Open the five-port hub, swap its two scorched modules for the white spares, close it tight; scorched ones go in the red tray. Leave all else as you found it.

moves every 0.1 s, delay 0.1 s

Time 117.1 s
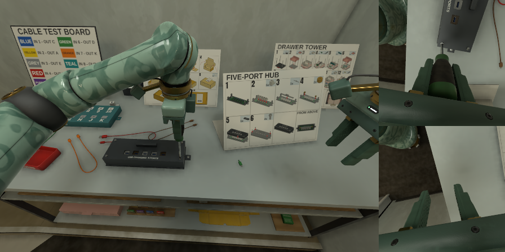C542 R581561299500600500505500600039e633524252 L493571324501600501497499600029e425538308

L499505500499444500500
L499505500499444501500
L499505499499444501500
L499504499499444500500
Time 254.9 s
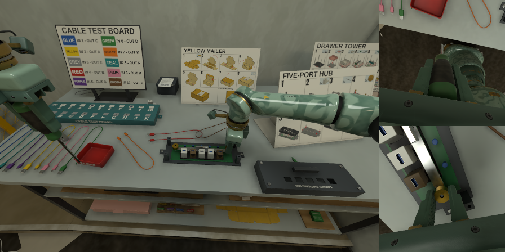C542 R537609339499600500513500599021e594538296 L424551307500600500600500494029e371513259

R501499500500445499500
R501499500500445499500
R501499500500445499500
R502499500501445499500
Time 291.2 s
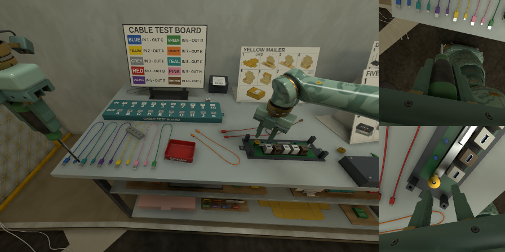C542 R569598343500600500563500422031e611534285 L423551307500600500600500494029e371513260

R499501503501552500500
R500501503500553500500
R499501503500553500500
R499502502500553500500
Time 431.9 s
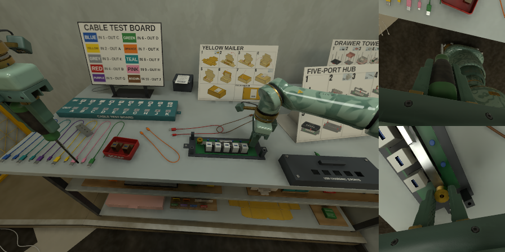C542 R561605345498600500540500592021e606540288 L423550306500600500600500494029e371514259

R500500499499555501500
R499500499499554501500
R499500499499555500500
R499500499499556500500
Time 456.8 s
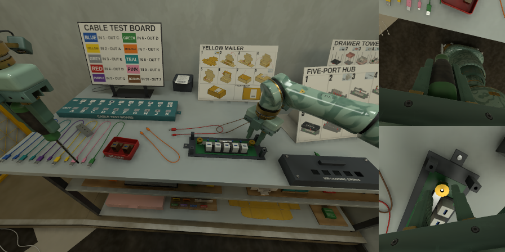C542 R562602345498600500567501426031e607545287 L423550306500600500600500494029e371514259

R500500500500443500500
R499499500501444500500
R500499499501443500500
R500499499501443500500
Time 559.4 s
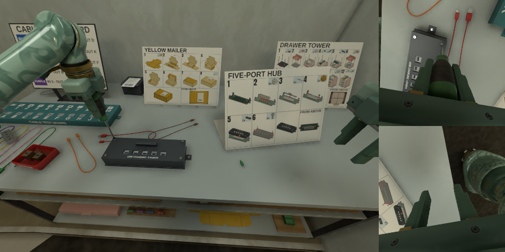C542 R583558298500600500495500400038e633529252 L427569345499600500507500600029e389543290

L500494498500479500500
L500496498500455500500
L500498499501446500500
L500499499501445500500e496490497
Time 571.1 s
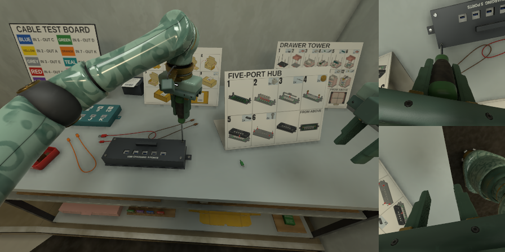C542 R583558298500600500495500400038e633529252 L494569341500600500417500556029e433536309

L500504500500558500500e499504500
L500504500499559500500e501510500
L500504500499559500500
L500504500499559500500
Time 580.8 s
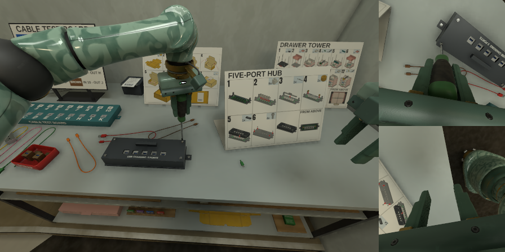C542 R583558298500600500495500400038e633529252 L495567340500600501409500458029e431518306

L500499500500446500500
L500499500500446500500
L501499500500445500500e506479492
L500499500500446500500
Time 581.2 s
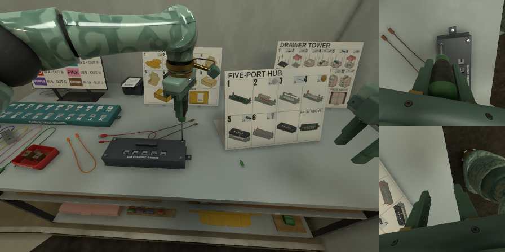C542 R583558297500600500495500400038e633528252 L495567341500600500471500404029e432511304

L500498500501446500500
L500499500501446499500e505489496
L499499500501446499500e502496499
L499499501500446500500e500501500
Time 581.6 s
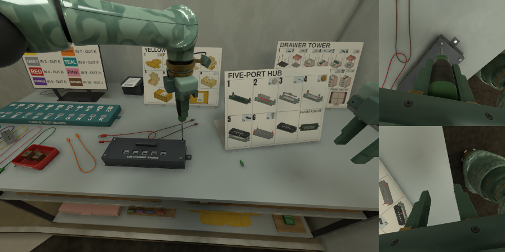C542 R583558298500600500495500400038e633529252 L495567341500600500551500414029e435503301

L499499501500445500500e499503501
L499499500500446499500e500499500
L499499499501446499500e499499500
L499499499501446500500e500501501
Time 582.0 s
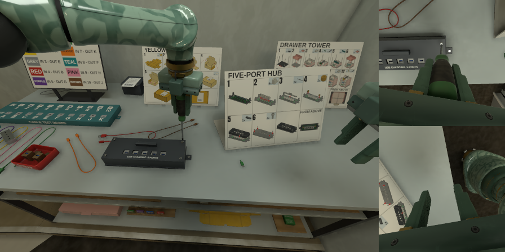C542 R583558298500600500495500400038e633528252 L495567342500600500598500481029e435503301

L499500500500446500500e500499499
L499500499500445499500e500499500
L499499499501449499500
L499499499500469500500
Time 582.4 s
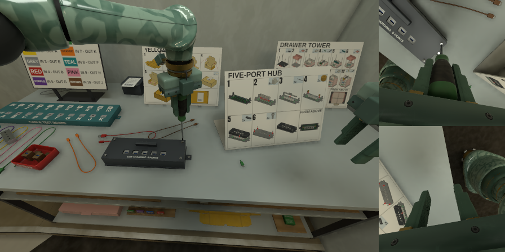C542 R583558297500600500495500400038e633529252 L494567342500600500580500560029e435503300

L500498499500490500500
L500499500
L499499500500500500500
hold
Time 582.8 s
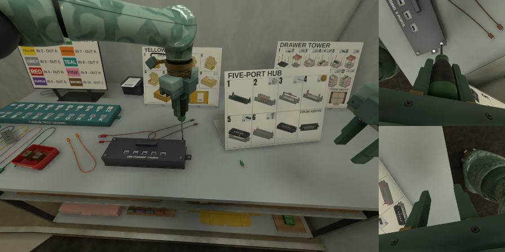C542 R583558298500600500495500400038e633529252 L494567342500600500560500580029e435501299

L500501499
L500503500
L499505500
L499507499500504500500
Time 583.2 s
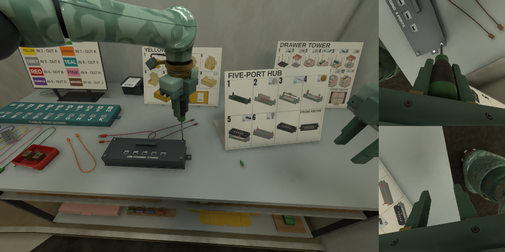C542 R583558298500600500495500400038e633529252 L494568342500600500560500580029e435501300

L500505499500524500500
L501502500500546501500
L501502500499556501500
L500502500499559500500
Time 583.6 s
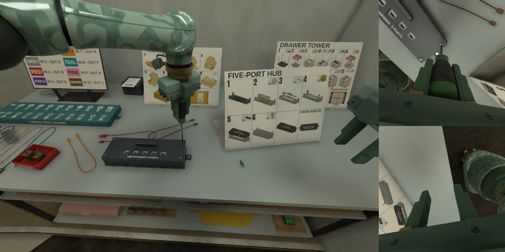C542 R583558298500600500495500400038e633529252 L494569342500600500585500553029e434506302

L500502499499559500500
L500502499499559500500
L500502499499559500500
L500503499499559500500
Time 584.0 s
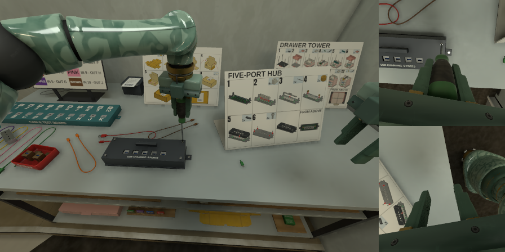C542 R583558298500600500495500400038e633529252 L495569342500600500595500468029e432514305

L500503498500558500500
L500503498500558500500
L500503499499559501500
L499503499499559501500
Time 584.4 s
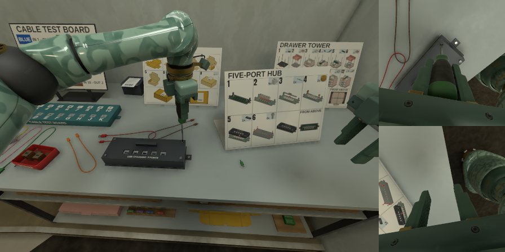C542 R583558298500600500495500400038e633529252 L495569341500600501534501406029e431523307

L499503499499558501500
L499503499499559500500e503525503
L499503499499559500500
L499503499500559500500
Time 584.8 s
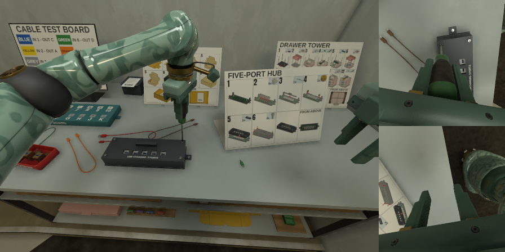C542 R583558297500600500495500400038e633528252 L495569341500600500448500414029e432531308

L499503499500559500500e502515500
L499503499500558501500e501507500
L499503500499558501500e500503500
L499503500499558501500e499502500
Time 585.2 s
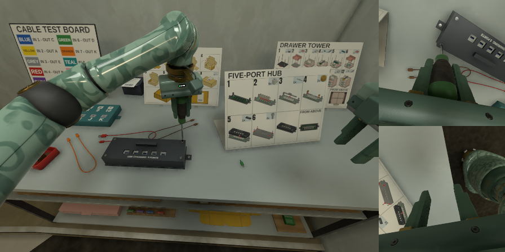C542 R583558298500600500495500400038e633529252 L494569341500600501401500487029e433537309

L499503500499559501500e500501500
L499503500499559500500e499502500
L499503500499559500500e500503500
L500503500499558501500e501505500
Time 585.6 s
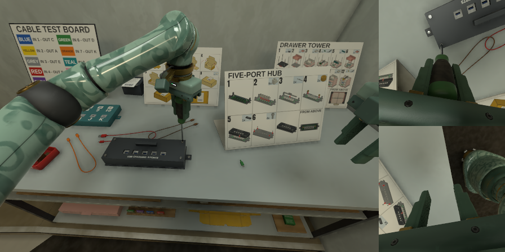C542 R583558298500600500495500400038e633529252 L494569341500600500428500569029e433537309

L500503500499558501500
L500503500499559501500
L500503499499558500500
L500502499499554500500
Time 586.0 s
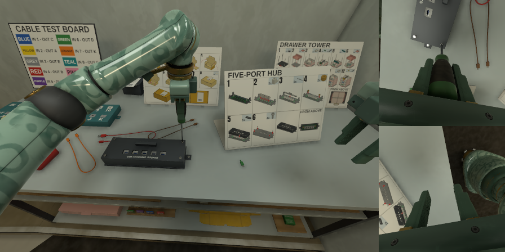C542 R583558297500600500495500400038e633528252 L494569341499600500508500600029e434540308

L500497499499535500500
L500493500499508499500
L499493499500478499500
L499496498501456500500
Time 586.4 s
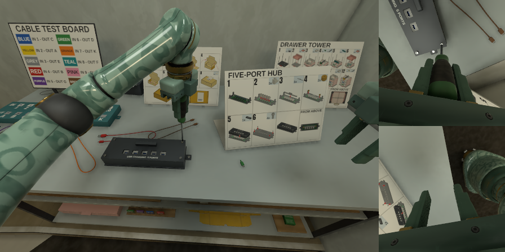C542 R583558297500600500495500400038e633528252 L494567341500600500555500584029e436542308

L499499499501447500500
L500499499500445499500e493485499
L500499498500444499500
L500499498501445499500
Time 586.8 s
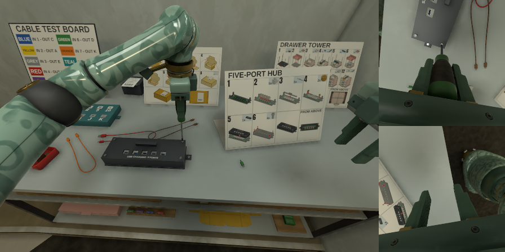C542 R583558297500600500495500400038e633528252 L494567341500600500482500598029e433535308

L500499499501445500500
L500499499500445500500
L500499499501445499500e499487499
L500498499501444499500
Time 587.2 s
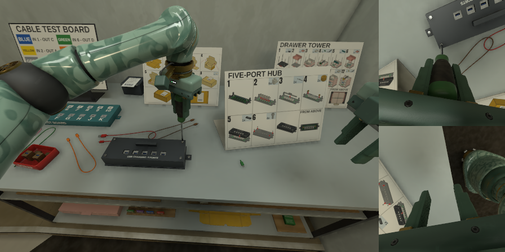C542 R583558297500600500495500400038e633529252 L494567340500600500414500551029e431527307

L501499499500445499500
L501499500500445500500
L501499500500445500500
L501499500501444500500
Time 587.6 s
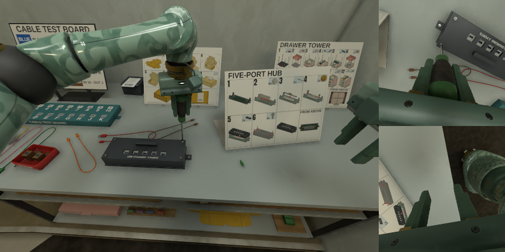C542 R583558298500600500495500400038e633529252 L495567341500600500405500468029e431520306

L500499500501444500500
L500498500500445499500
L501498500500445499500
L500499500500445500500e506479492
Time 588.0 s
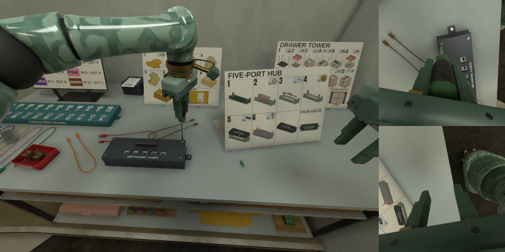C542 R583558298500600500495500400038e633529252 L495567341500600500462500408029e432512304

L500499500501445500500
L500499500501444500500
L499499500500445499500e503492497
L499499501500449499500e499500500
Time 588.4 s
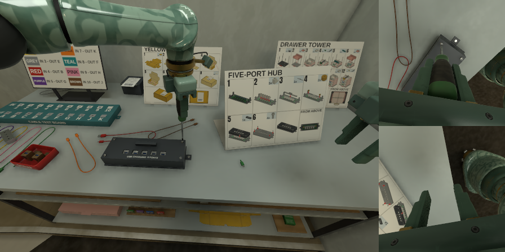C542 R583557297500600500495500400038e633528252 L495567341500600500545501411029e435503301

L499499501500469500500
L500500500500489500500
L500499499
hold
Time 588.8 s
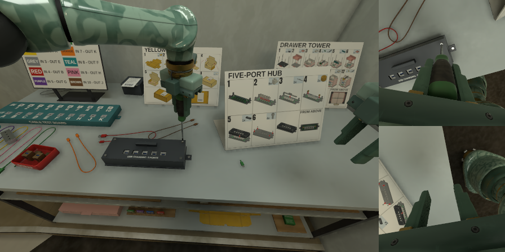C542 R583558298500600500495500400038e633529252 L495567342500600500582500443029e435503301

hold
L500501499
L500503499
L499505499
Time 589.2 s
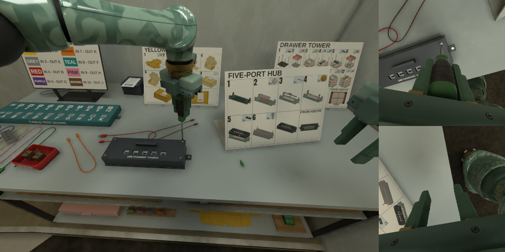C542 R583558298500600500495500400038e633529252 L495567342500600500582500443029e435503301

L499506499500504500500
L500504499500524500500
L500502498499545501500
L500502498499553501500
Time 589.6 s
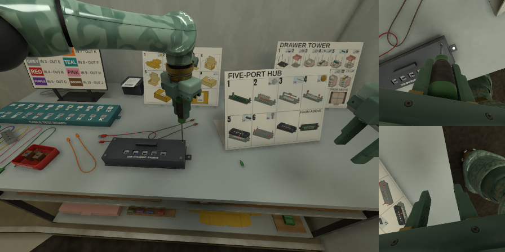C542 R583558298500600500495500400038e633529252 L495569342500600501572500431029e433506302

L500502498499556501500
L499502498499556500500
L499502498499557500500
L499502498499556501500
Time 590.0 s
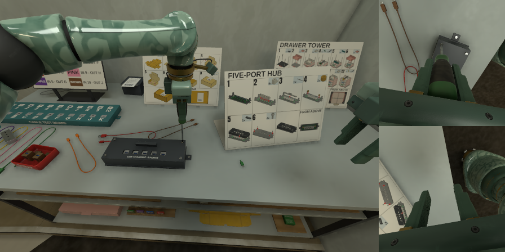C542 R583558298500600500495500400038e633529252 L495569341500600501497501400029e431514305

L499502499499556501500
L499502499499556501500
L498502499499556500500
L498502499499556500500
